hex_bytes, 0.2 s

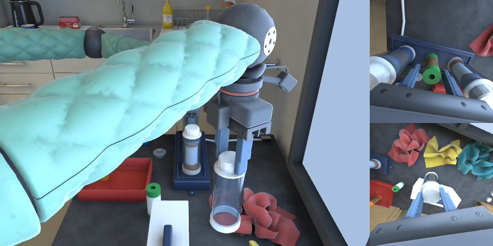R 79 312 439, -1 100 0, 52 0 -86, 41. L 21 506 880, 0 100 0, 0 0 -100, 56. Camera 1416, 0 48 88, 100 0 0

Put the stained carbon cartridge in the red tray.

800800800800800800B84800800800800800800B45
